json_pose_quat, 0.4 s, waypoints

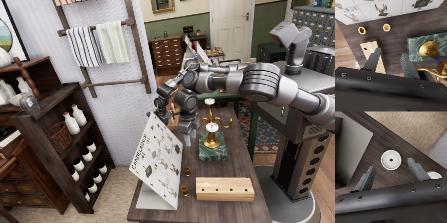R 700 -292 53, 23 12 -97, 45 -90 0, 76. L 582 68 232, -1 -1 -100, -66 -75 1, 49. Base. Camera 728 692 780, -9 -85 -51, -97 19 -15
{"right": {"position": [0.700, -0.292, 0.053], "rotation": [0.031, -0.965, -0.227, -0.125], "gripper": 0.076}, "left": {"position": [0.582, 0.068, 0.232], "rotation": [0.007, 0.936, -0.351, -0.002], "gripper": 0.049}, "base": [0.000, 0.000, 0.000]}

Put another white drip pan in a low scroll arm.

{"right": {"position": [0.707, -0.287, 0.020], "rotation": [0.031, -0.966, -0.226, -0.126]}, "left": {"rotation": [0.006, 0.936, -0.352, -0.002]}}
